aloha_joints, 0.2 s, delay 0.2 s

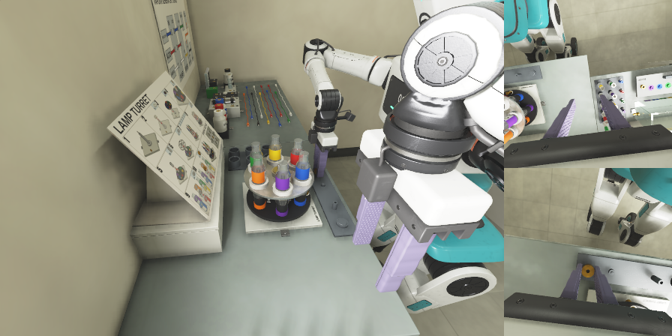R joints 102 39 -108 136 -91 76 -94, 292 -134 29, 0 -1 -100, -15 99 -1, 28. L joints 136 79 -101 118 -65 115 -127, 314 368 247, 0 0 -100, -15 99 0, 60. Torso joints 290. Base. Camera 452 576 547, 9 -81 -58, -100 -7 -5
[2.373, 1.371, -1.764, 2.058, -1.131, 2.012, -2.219, 0.47, 1.781, 0.689, -1.891, 2.370, -1.588, 1.333, -1.635, 0.22, 0.290, 0.000, 0.000, 0.000]

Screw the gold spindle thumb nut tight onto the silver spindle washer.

[2.374, 1.369, -1.762, 2.055, -1.130, 2.015, -2.219, 0.47, 1.952, 0.711, -1.742, 2.351, -1.307, 1.438, -1.697, 0.00, 0.289, 0.000, 0.000, 0.000]
